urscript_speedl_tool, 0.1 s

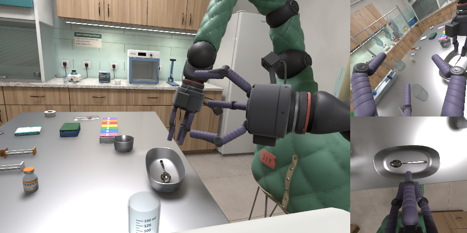R 20 233 594, -22 97 -12, -62 -4 79, 27. L 48 83 386, -89 7 45, 45 14 88, 102. Camera 343, 2 27 96, 100 -6 0

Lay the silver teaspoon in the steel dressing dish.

speedl(in_tool([-0.050, -0.005, -0.174, -0.05, 0.34, 0.00]), a=5) # right
rq_move(188) # right
speedl(in_tool([0.001, 0.002, -0.003, 0.00, 0.00, 0.00]), a=5) # left
rq_move(0) # left
